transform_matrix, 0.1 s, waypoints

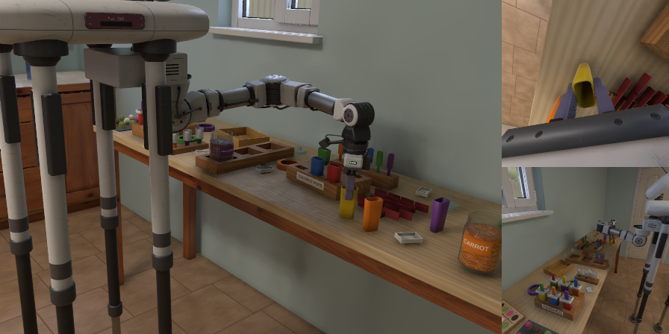R 553 -431 934, 0 1 -100, 81 59 1, 27. Base. Camera -494 -1172 1407, 64 70 -31, 75 -66 4
matrix: -0.591 0.807 0.003 0.553 0.807 0.591 0.006 -0.431 0.003 0.006 -1.000 0.934; gripper: 0.027
base: 0.000 0.000 0.000

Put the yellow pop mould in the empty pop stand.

matrix: -0.591 0.807 0.004 0.553 0.807 0.591 0.006 -0.431 0.002 0.007 -1.000 0.965; gripper: 0.021
base: 0.000 -0.001 0.000
